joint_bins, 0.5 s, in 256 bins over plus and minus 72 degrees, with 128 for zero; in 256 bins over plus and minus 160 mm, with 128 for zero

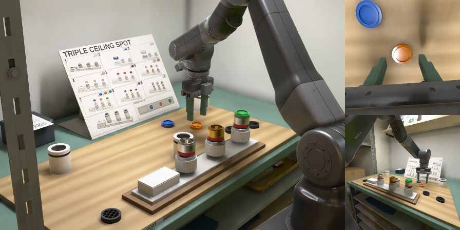R joints 12 50 68 0 61 -17, 630 -184 63, 0 0 -100, 9 -100 0, 59. Torso joints 469. Base. Camera -293 792 574, 68 -64 -36, -68 -73 1

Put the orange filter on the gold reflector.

128 132 130 128 122 128 136 128 128 128 128
